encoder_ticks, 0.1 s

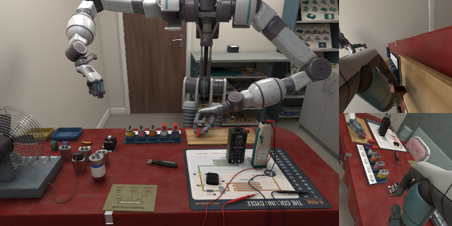R joints 59 103 -84 114 128 -34 -74, 375 -527 196, 1 -1 -100, 57 82 0, 10, tips 24 37 133, 26 80 136, 8 54 93. L joints 21 53 -75 123 -45 -13 7, 352 3 40, 81 -31 -50, 30 95 -10, 4, tips 22 -41 153, 24 -74 154, 9 -56 78. Torso joints 555. Base. Camera 1438 65 600, -90 -18 -39, -19 98 -1
2724,3221,1095,3351,3501,1657,1204,10,24,37,133,26,80,136,8,54,93,2286,2652,1197,3449,1535,1897,2124,4,22,-41,153,24,-74,154,9,-56,78,555,0,0,2048

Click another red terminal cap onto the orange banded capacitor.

2724,3221,1095,3351,3501,1657,1204,10,24,37,133,26,79,136,8,54,92,2285,2651,1199,3448,1534,1897,2124,0,24,-53,150,26,-62,151,9,-56,78,555,0,0,2048
